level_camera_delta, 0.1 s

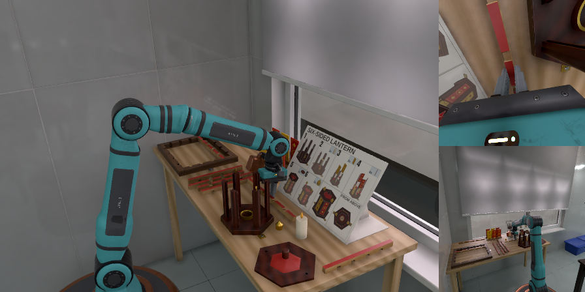R 149 803 1318, -13 99 -6, -90 -14 -41, 13. Base. Camera 833, -3 40 92, 100 6 0

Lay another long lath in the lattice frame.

R497438503500500500487 B500500500
